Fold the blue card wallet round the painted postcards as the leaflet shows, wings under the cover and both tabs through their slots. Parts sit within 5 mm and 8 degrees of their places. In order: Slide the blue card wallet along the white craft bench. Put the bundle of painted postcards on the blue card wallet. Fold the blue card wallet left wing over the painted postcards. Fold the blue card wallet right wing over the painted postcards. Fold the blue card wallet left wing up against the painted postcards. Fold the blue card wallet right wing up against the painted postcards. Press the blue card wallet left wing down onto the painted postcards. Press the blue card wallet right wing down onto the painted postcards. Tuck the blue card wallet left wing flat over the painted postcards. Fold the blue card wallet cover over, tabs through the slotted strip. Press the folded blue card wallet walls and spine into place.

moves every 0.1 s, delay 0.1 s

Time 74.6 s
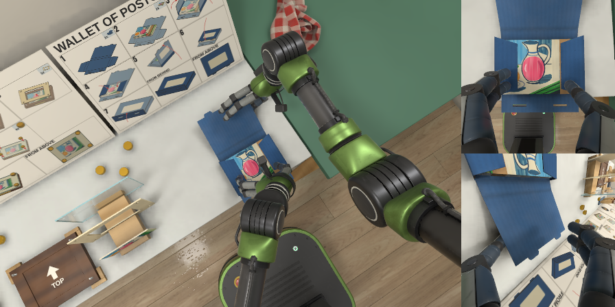C579 R507721319440571463438429466095t500443646i512555647m488556647e570653259 L520728278477589539590505543086t500552645i512449647m488448646e501669164

R512480475495500497500 Lm500504501
R511481475495499497500 Lt500497501
R511483475495499498500t500501500
R511488475494500497500 L499503498501500503500t500497501
R512492476494500497500m500498500 L500502497503500507500m500504501
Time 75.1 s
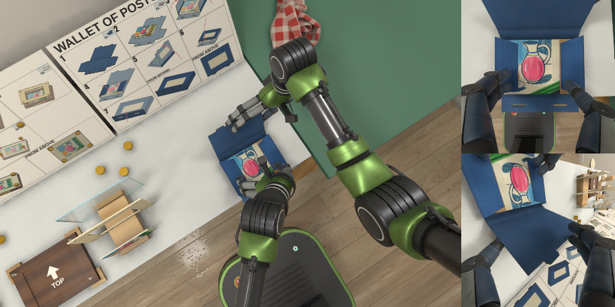C579 R512714308443571458435430470097t500442645i512555647m488557647e575659251 L520728278477589539590505543086t500552646i512449647m488448646e501669164

R511496479494500497500t500503500i500501500 L502500497504499512500
R510500481494501497500 L503499497504497516500m500503500
R507502485t500505501 L504499495503492515500m500502500
R505503489497501498500 L505500493503486511500m500501500
R504502492 L506502492503481507500t500501500
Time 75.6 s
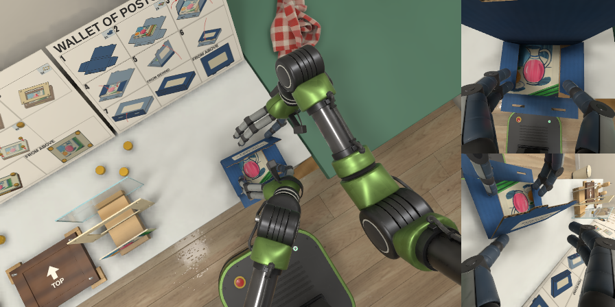C579 R517712300445570453433430475095t500444645i512556646m488555647e578661246 L521726277463582543587516546082t500550646i512449647m488452647e501669163

R503503493 L507503491504479504500m500499500
R503503494 L506504491505479501500
R503504494t500499500 L505504492506482499500t500502500m500498500
R502504495t500498500 L503503492507487496500
R501504496t500497500 L502500491509493494500t500503500m500498500
